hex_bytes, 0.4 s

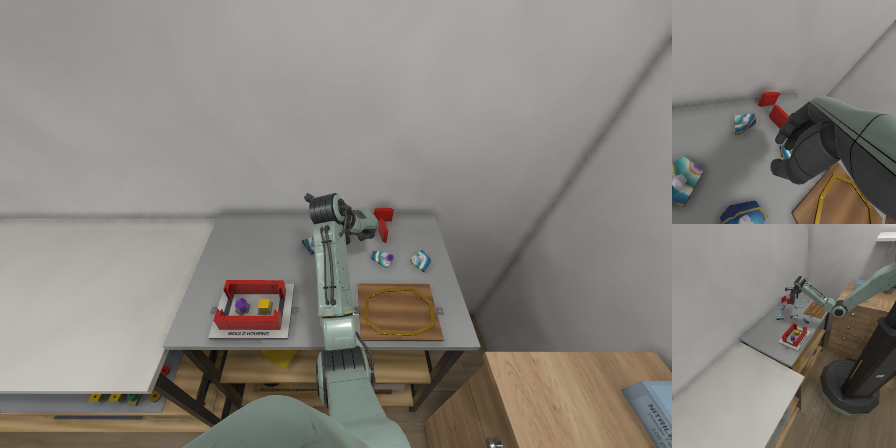R 55 662 604, -6 99 14, 82 -3 57, 27, tips 20 33 149, 31 79 150, 8 79 150, -13 49 79. Base. Head 56 45. Camera 778, 0 71 71, 100 0 0

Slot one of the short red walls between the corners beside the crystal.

86BCBA8607CE84EB18C54800800800800800800800800800800800800800800800800800
